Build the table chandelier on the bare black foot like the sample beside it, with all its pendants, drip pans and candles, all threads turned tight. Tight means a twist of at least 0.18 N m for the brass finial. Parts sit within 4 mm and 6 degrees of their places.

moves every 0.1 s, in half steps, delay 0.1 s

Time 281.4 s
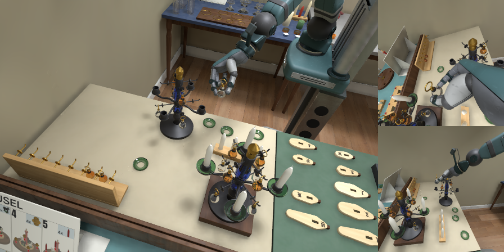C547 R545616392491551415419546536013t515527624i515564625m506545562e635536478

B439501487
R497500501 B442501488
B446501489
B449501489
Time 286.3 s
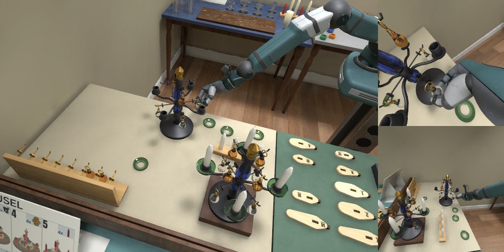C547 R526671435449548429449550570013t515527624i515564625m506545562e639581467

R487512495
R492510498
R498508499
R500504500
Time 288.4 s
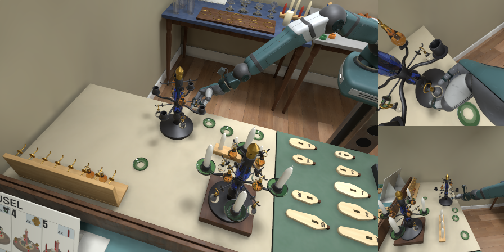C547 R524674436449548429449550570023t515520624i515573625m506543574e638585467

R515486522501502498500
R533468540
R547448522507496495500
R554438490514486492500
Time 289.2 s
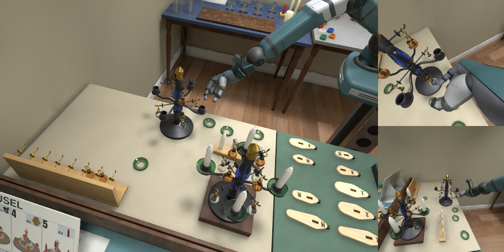C547 R542654431464561429442545568023t515520624i515573625m506543574e650561467

R551430435507482492500
R550430434505484496500
R548430433501488498500
R549430431499490497500
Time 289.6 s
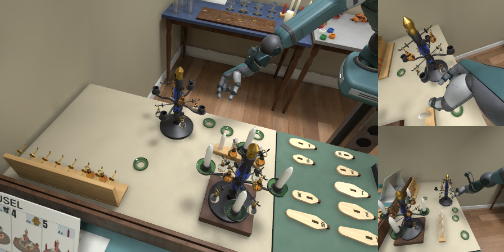C547 R551642420473564428437544563023t515520624i515573625m506543574e659551464

R549430431499490497500
R548432433498488499500
R548432433497488501500
R547430435497488501500
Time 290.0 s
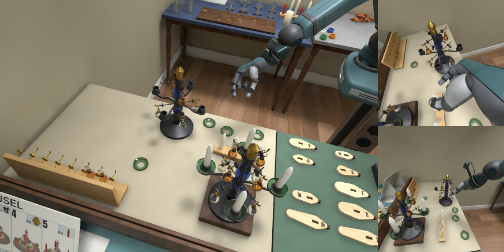C547 R561627406479563425432546558023t515520624i515573625m506543574e668544461

R544436440499488502500
R536446449499490502500
R523468467499494502500
hold
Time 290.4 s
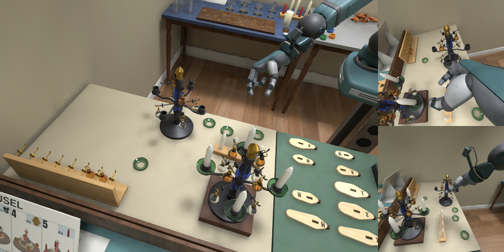C547 R569615395484562424428545552023t515520624i515573625m506543574e674540460

hold
hold
hold
R499500502 B500500501
B503500501
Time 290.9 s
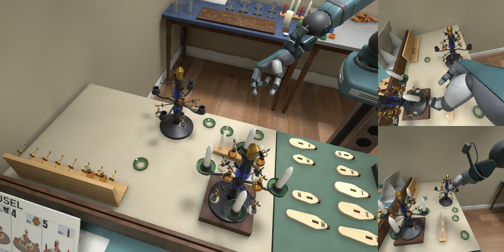C547 R570615394484562423427545552023t515520624i515573625m506543574e674540460

B508500502
B514500503
B520500505
B525500506
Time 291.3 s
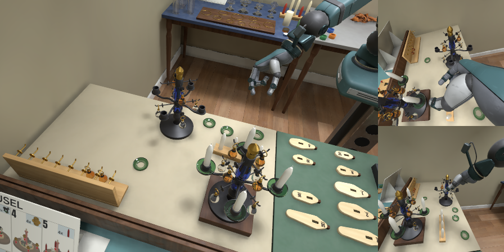C547 R567615395485562423427545551023t515520624i515573625m506543574e670540462

B531500508
B536500509
B542500510
B546501511
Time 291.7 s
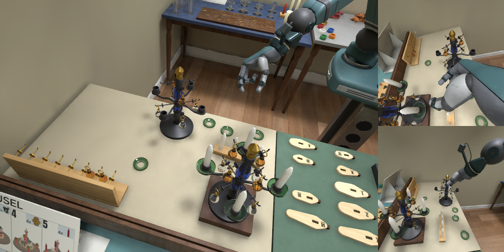C547 R556615398486562423426545550023t515520624i515573625m506543574e657540467

B551501513
B555501512
B559501512
B562501514
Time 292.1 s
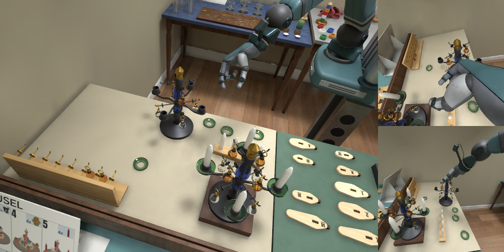C547 R540615401489562423424545547023t515520624i515573625m506543574e637540475

B566501515
B569501515
B572501516
B573501517
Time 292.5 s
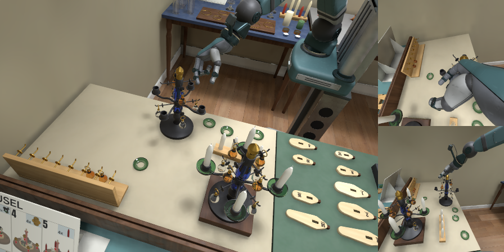C547 R518615405493562422422545543023t515520624i515573625m506543574e612540483

B575501518
B576501518
B577501518
B577501518
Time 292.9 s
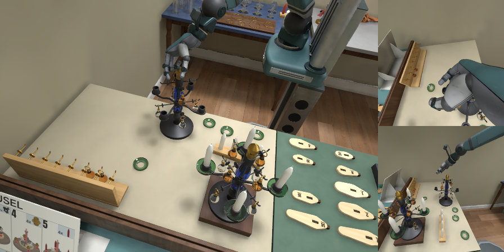C547 R494615408497562422420545539023t515520624i515573625m506543574e583540491

B577501518
B577502518
B575502518
B573501516
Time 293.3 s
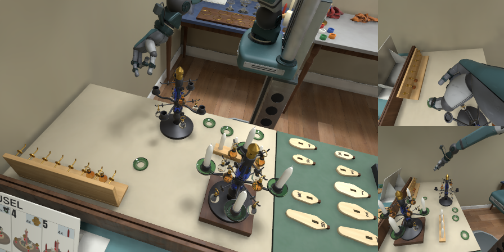C547 R469615410501562422418545535023t515520624i515573625m506543574e554540497

B572501515
B569501516
B567501516
B563501514
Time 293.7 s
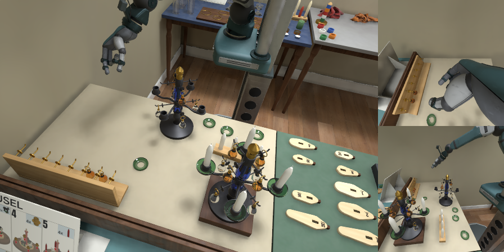C547 R446615411505562422417545531023t515520624i515573625m506543574e527540502

B560501514
B556501513
B552501512
B547501510
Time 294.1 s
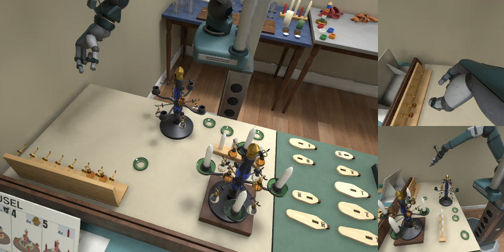C547 R427615410508562422415545528023t515520624i515573625m506543574e505540505

B542501509
B537501507
B532501506
B526500504
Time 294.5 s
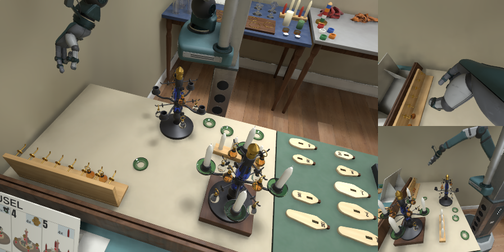C547 R414615410510562422415545525023t515520624i515573625m506543574e490540506

B520500504
B515500504
B509500504
hold
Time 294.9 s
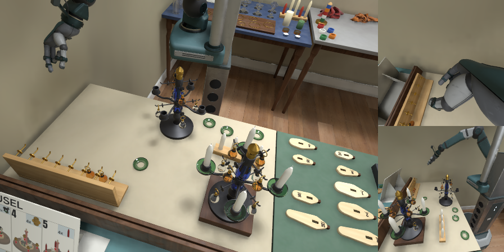C547 R407615410511562423414545524023t515520624i515573625m506543574e483540507

hold
R504502498 B500500500
R507522483500498500500
R515546465500494500500
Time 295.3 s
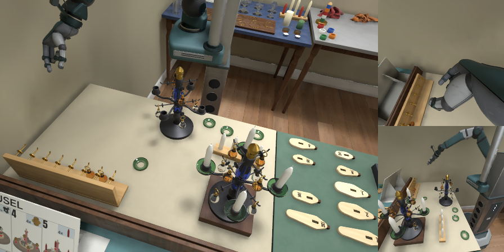C547 R407615409511562422414545524023t515520624i515573625m506543574e483541506

R526566450500492500500
R531576442500490500500
R532580440500490500500
R532580440500490500500
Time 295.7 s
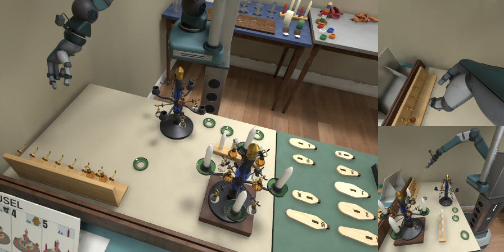C547 R412629399516563424413545519023t515520624i515573625m506543574e480548497

R532580440499490502500
R533580438497490501500
R530580439498492499500
R532580440500492500500
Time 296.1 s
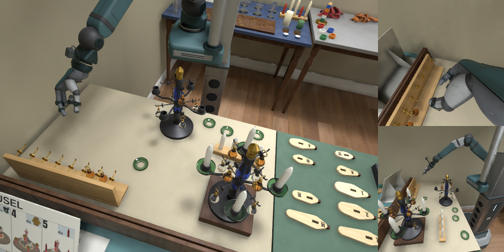C547 R419646386521562425412545512023t515520624i515573625m506543574e478560486

R532580440500490500500
R532578440499492502500
R531576442497492501500
R529572445498492499500
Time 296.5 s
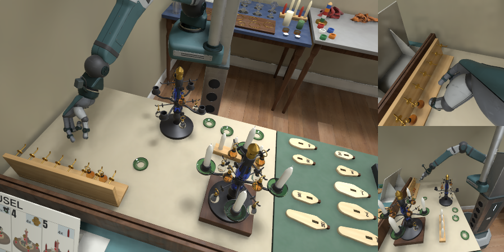C547 R426663373526562426411545507023t515520624i515573625m506543574e477575476

R523560456500494500500
R516542468500496500500
R509520484
hold
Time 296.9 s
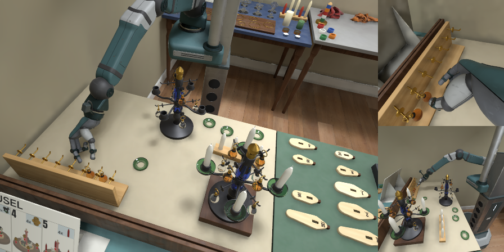C547 R430674364529562428411546503023t515520624i515573625m506543574e478586471

hold
hold
R503510488499498502500
R508520474
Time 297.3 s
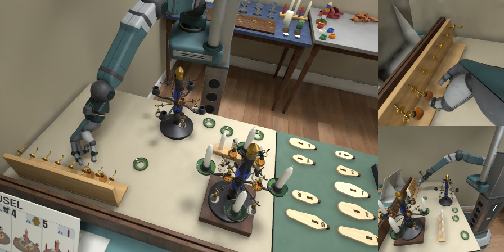C547 R431675364529562427411545502023t515520624i515573625m506543574e478587471

R514528467500496500500
R513528469
R509522475500498500500
R507514483
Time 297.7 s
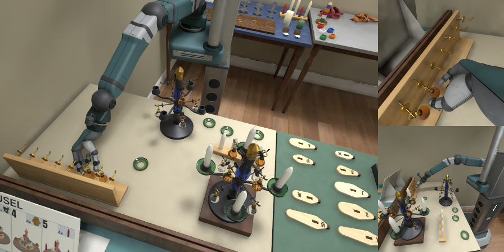C547 R433681357531562428411545500023t515520624i515573625m506543574e479598468

hold
hold
R500500500499500502500
hold
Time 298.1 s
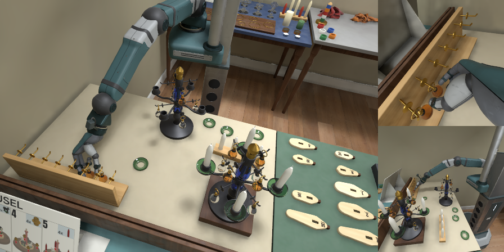C547 R434681356532562428411545500023t515520624i515573625m506543574e479599468

R502500501500500500500
hold
Rt501505500i500495500
hold
